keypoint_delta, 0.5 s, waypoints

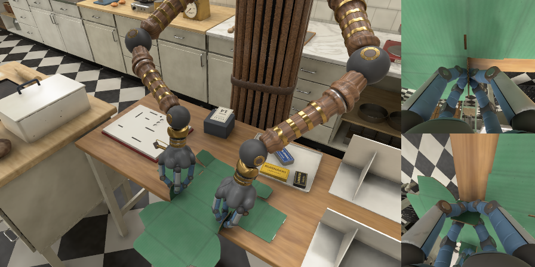R -118 824 659, -9 94 -32, 99 13 10, 3, tips 0 -11 178, 10 0 178, -1 12 179, -11 1 178. L 60 824 515, -26 95 -18, 96 28 9, 2, tips 0 11 178, 11 -1 178, 1 -11 178, -10 1 179. Base. Camera 863, -2 65 76, 100 3 0

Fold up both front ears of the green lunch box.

R501500501504501500495500499t500518489i476501483m502473482r526497482 L500500499496499500505502501t500483488i475504484m497525482r526498482 B500500500
